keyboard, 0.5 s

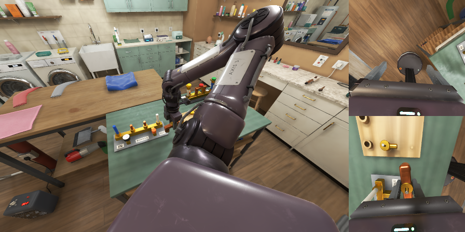R -7 503 447, 1 100 0, 53 0 -85, 29. L -426 281 -39, 0 100 0, 34 0 94, 110. Base. Head -70 44. Camera 615, 0 69 72, 100 0 0

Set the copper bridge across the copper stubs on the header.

R> a108 r20 w3 e4 x29
